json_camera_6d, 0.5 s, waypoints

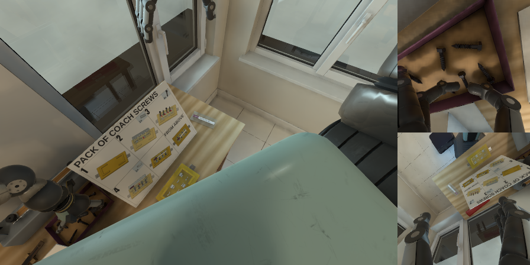R -41 -233 331, -1 48 88, -90 38 -22, 126, tips 0 -75 145, 23 74 147, 0 74 147, -23 74 147. L -415 307 618, 1 60 80, 91 -33 24, 13, tips 0 16 128, 23 -102 130, 0 -14 130, -23 -103 129. Camera 709, 0 -49 -87
{"right": {"position": [-0.041, -0.233, 0.331], "rotation": [0.439, 0.789, -0.431, -0.899, 0.381, -0.218], "gripper": 0.126, "thumb": [0.000, -0.075, 0.145], "index": [0.023, 0.074, 0.147], "middle": [0.000, 0.074, 0.147], "ring": [-0.023, 0.074, 0.147]}, "left": {"position": [-0.415, 0.307, 0.618], "rotation": [-0.406, -0.730, 0.550, 0.914, -0.329, 0.239], "gripper": 0.013, "thumb": [0.000, 0.016, 0.128], "index": [0.023, -0.102, 0.130], "middle": [0.000, -0.014, 0.130], "ring": [-0.023, -0.103, 0.129]}}

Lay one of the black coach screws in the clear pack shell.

{"right": {"position": [-0.041, -0.232, 0.330], "rotation": [0.439, 0.789, -0.430, -0.899, 0.381, -0.218], "gripper": 0.126, "thumb": [0.000, -0.075, 0.145], "index": [0.023, 0.074, 0.147], "middle": [0.000, 0.074, 0.147], "ring": [-0.023, 0.074, 0.147]}, "left": {"position": [-0.415, 0.313, 0.630], "rotation": [-0.404, -0.731, 0.551, 0.915, -0.326, 0.239], "gripper": 0.013, "thumb": [0.000, 0.016, 0.128], "index": [0.023, -0.103, 0.129], "middle": [0.000, -0.014, 0.130], "ring": [-0.023, -0.103, 0.129]}}
